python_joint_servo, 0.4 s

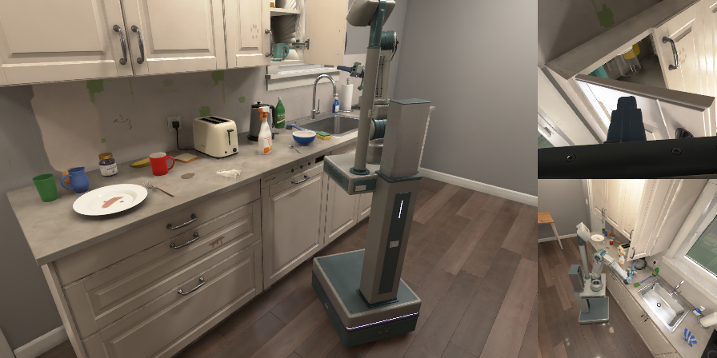R joints -4 3 -34 122 97 103 72, 468 23 1374, 39 90 19, -90 34 27, 0. Torso joints 574. Base. Camera -1238 863 1508, 89 -22 -40, -24 -97 -1
arm.servo_j([-0.068, 0.060, -0.596, 2.129, 1.689, 1.792, 1.259])
arm.gripper.move(0.000)
torso.move(0.574)
base.move(0.000, 0.000, 0.000)

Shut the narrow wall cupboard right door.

arm.servo_j([-0.066, 0.028, -0.586, 2.035, 1.711, 1.791, 1.379])
